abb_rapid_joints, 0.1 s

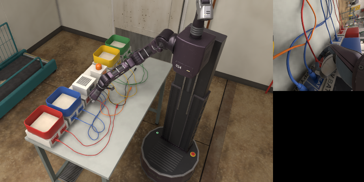R joints -11 39 10 77 26 -40 -34, 358 -523 32, -8 -57 -82, 95 20 -24, 1, tips 16 29 90, 16 48 92, 6 38 53, -9 36 47, -18 35 43. Torso joints 839. Base. Camera 1134 377 1262, -59 -40 -70, -59 80 4
MoveAbsJ [-11.0,39.5,10.0,76.7,26.2,-40.4,-34.4], vmax, fine, tool0;
g_MoveTo 1.4;
Set_thumb [15.7,28.6,90.4];
Set_index [15.9,47.6,92.1];
Set_middle [5.7,37.5,52.7];
Set_ring [-8.7,36.1,47.3];
Set_little [-18.4,34.7,43.0];
Set_torso [839.5];
Set_base [0.0,0.0,0.0];

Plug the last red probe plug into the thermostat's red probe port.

MoveAbsJ [-11.0,39.8,9.9,76.9,27.4,-41.4,-34.4], vmax, fine, tool0;
g_MoveTo 7.9;
Set_thumb [15.7,23.6,90.4];
Set_index [14.9,51.7,91.5];
Set_middle [5.7,37.5,52.6];
Set_ring [-8.8,36.3,47.1];
Set_little [-17.8,34.9,43.7];
